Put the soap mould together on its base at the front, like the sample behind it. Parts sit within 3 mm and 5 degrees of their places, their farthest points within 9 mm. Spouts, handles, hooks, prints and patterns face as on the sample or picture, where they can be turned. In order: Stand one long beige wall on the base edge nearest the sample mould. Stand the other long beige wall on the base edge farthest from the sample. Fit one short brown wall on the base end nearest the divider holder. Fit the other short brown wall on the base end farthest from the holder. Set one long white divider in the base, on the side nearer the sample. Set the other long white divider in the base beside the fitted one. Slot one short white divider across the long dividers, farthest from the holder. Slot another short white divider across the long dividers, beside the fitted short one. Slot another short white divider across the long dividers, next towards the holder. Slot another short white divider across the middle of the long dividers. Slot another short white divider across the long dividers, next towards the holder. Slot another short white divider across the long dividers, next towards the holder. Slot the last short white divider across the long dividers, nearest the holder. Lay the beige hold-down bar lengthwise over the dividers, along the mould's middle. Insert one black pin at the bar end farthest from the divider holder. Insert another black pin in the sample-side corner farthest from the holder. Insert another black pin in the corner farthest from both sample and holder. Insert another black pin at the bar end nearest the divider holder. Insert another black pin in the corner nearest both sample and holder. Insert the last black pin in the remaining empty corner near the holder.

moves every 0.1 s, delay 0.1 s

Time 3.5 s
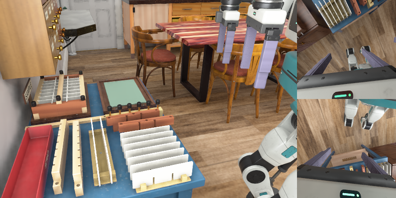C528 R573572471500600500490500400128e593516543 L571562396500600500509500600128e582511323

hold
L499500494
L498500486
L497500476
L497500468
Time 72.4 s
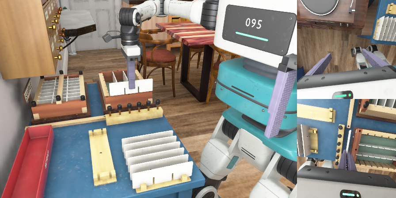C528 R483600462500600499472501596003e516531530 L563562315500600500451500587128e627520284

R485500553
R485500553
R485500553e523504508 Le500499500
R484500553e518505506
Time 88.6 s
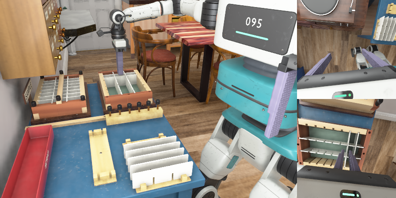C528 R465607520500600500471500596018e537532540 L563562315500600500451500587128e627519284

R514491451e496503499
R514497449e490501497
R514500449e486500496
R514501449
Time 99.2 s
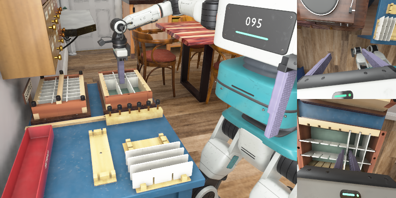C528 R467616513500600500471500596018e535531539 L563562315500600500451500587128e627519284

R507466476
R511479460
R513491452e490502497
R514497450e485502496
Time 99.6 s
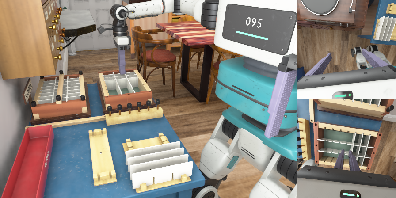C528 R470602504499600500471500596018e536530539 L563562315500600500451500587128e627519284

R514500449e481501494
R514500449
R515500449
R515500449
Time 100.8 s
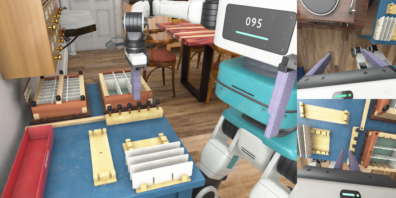C528 R490601438500600501471499596018e497530512 L563562315500600500451500587128e627519284

R515500449e472499451
R515500449e476498449
R514500449e481499447
R514501450e485501447
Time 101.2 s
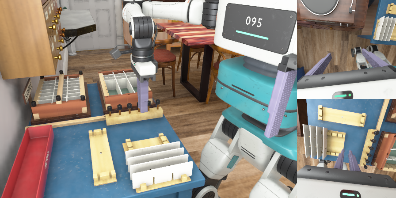C528 R497601416500600501471499596018e485530490 L563562315500600500451500587128e627519284

R513505451e490502448
R512510454e495504451
R509517466
R506523479
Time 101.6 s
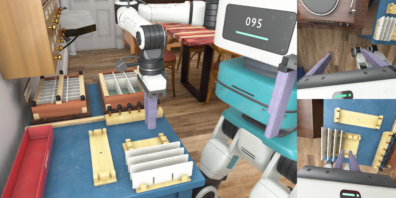C528 R503604395500600501472499596018e481531466 L563562315500600500451500587128e627519284

R503520490
R501514497
R500507500
hold
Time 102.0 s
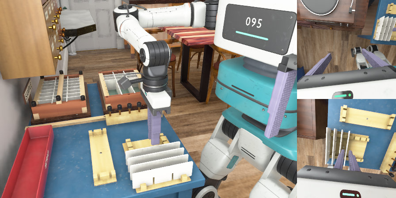C528 R505612389500600500472500596018e481535459 L563562315500600500451500587128e627519284

hold
R499507500
R499516500
R500522500
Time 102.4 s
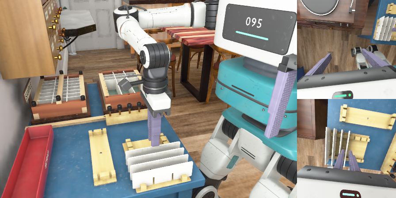C528 R505613389500600500472500596018e481536460 L563562315500600500451500587128e627519284

R500523500
R500518500
R500511500
R500505500
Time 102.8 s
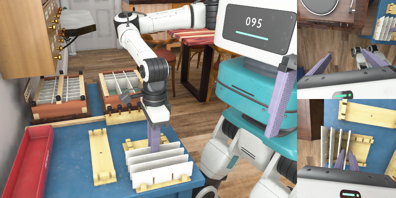C528 R505622389500600500471500596018e482541459 L563562315500600500451500587128e627519284

hold
hold
R500500500499500500482
hold
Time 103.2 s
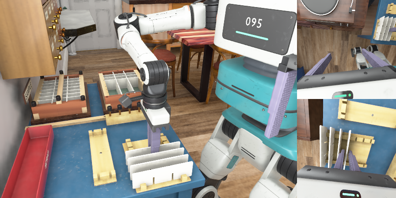C528 R505624389500600500471500596018e482542459 L563562315500600500451500587128e627519284

hold
hold
hold
hold
R500492500
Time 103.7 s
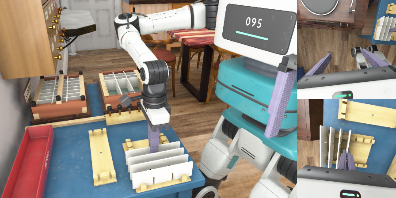C528 R505624389500600499471501596003e482542460 L563562315500600500451500587128e627519284

R500482500
R500468500
R500458502
R497457512
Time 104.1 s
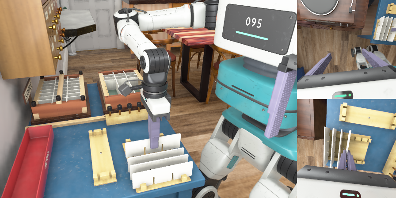C528 R505614389500600499471501596003e481538460 L563562315500600500451500587128e627519284

R493463525
R489477539e502486541
R486490548e507492552
R485498552e513498555
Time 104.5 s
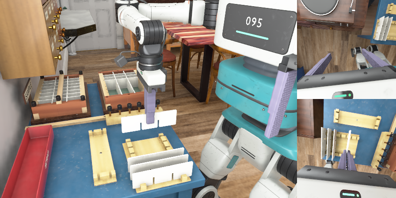C528 R501600402500600499471501596003e481530472 L563562315500600500451500587128e627519284

R486501553e517500555
R486501553e522501553
R485500552e527499553
R485500553
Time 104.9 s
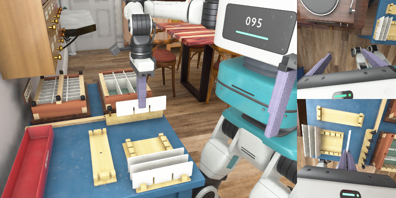C528 R494600425500600499471501596003e488530497 L563562315500600500451500587128e627519284

R485500553
R485501553
R485501552
R485500552
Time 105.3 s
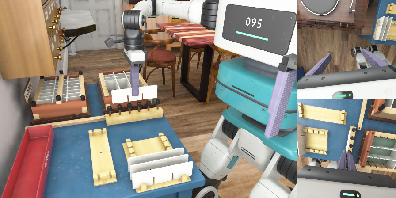C528 R487601448500600499471501596003e503531519 L563562315500600500451500587128e627519284

R485499552
R485500553
R486501553
R485500553
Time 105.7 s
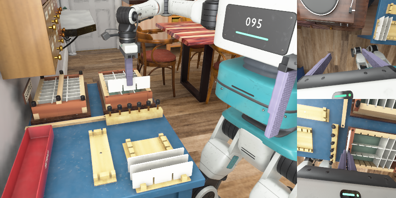C528 R480601470500600499471501596003e520531532 L563562315500600500451500587128e627519284

R485500552
R486501551e522503508 Le500499500
R486502550e518504506
R488505543
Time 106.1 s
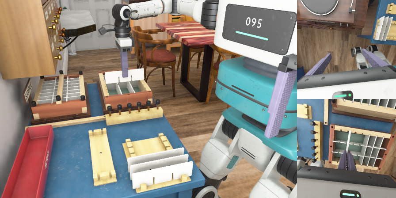C528 R473601493500600499471501596003e532531538 L563562315500600500451500587128e627519284

R491509534
R494511520
R497510509
R499506503
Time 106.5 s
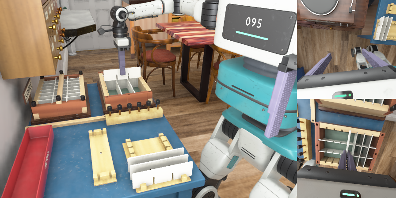C528 R469605505500600499471501596003e536531539 L563562315500600500451500587128e627519284

hold
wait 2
R500502499
R500505498
R500507499
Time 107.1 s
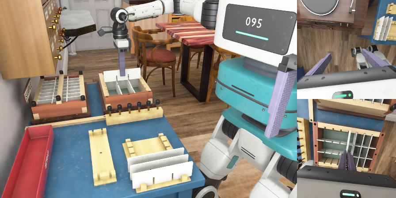C528 R469606505500600499471501596003e536531539 L563562315500600500451500587128e627519284

R500509499
R500514500
R500518500
R500521500
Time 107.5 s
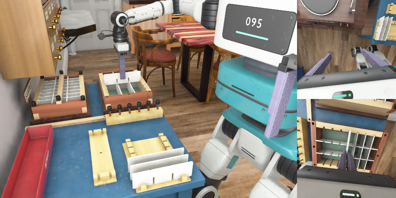C528 R469610505500600499471501596003e535531539 L563562315500600500451500587128e627519284

R500522500
R500518500
R500512500
hold
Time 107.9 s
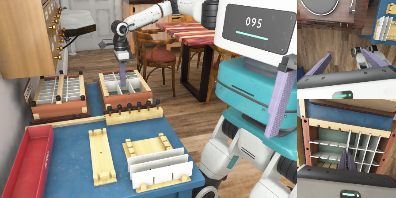C528 R469619505500600499471501596003e533530538 L563562315500600500451500587128e627519284

R500501500
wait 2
R500501500501500500515
hold
R500501500500500500500
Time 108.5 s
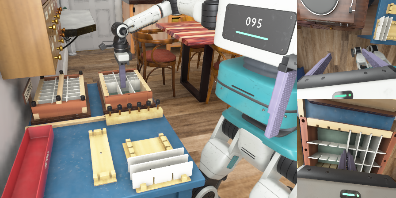C528 R469621505500600500472500596003e533530538 L563562315500600500451500587128e627519284

hold
hold
hold
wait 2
R500490500e503502501
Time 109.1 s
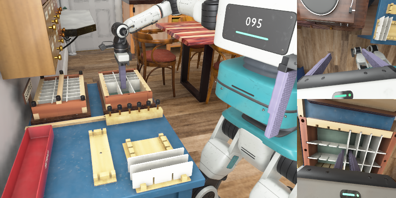C528 R469621505500600500472500596018e533530538 L563562315500600500451500587128e627519284

R500478499e507502501
R501464498e508503502
R502457494
R506464479
